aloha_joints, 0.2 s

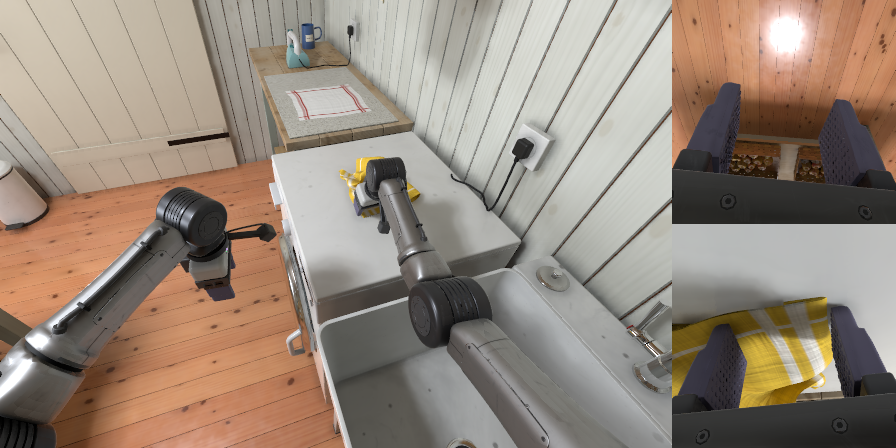R joints 61 9 10 40 -4 -76 173, 768 -382 870, 41 -8 -91, 11 99 -4, 61. L joints 78 10 -71 68 71 -99 -49, 626 23 948, 4 -1 -100, -97 22 -4, 57. Torso joints 285. Base. Head -25 45. Camera 234 -34 1436, 64 -29 -71, -42 -91 0
[1.355, 0.171, -1.245, 1.183, 1.237, -1.722, -0.851, 0.61, 1.071, 0.152, 0.169, 0.695, -0.061, -1.335, 3.017, 0.65, 0.285, 0.000, 0.000, 0.000, -0.430, 0.793]

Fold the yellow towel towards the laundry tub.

[1.355, 0.172, -1.245, 1.184, 1.237, -1.723, -0.850, 0.61, 1.070, 0.152, 0.169, 0.689, -0.063, -1.327, 3.021, 0.64, 0.284, 0.000, 0.000, 0.000, -0.428, 0.792]
